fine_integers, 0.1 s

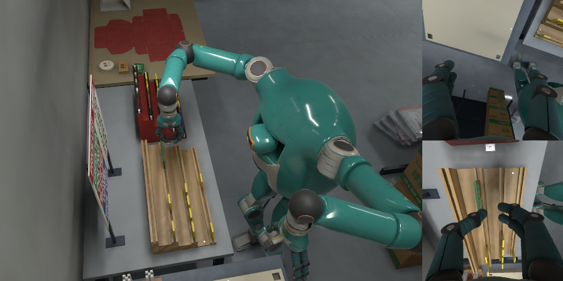R 411 -245 960, -1 -1 -100, -97 24 0, 19, tips 0 -18 145, 12 17 146, -12 18 147. L 332 407 1155, 0 0 -100, 0 -100 0, 126, tips 0 75 145, 12 -74 147, -12 -74 147. Base. Camera 717 689 2083, -30 -58 -76, -90 42 4
41129,-24528,95972,19333,-24600,109,1865,0,-1843,14540,1151,1692,14609,-1152,1772,14684,33189,40695,115473,-31410,-8,-74,12610,0,7514,14545,1151,-7406,14654,-1152,-7406,14654,0,0,0

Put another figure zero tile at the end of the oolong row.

41420,-19208,94487,19349,-24624,75,1884,0,-1790,14559,1152,1759,14619,-1151,1784,14680,33161,40718,115459,-31420,-9,-71,12610,0,7514,14544,1151,-7406,14654,-1152,-7406,14654,-19,2,1
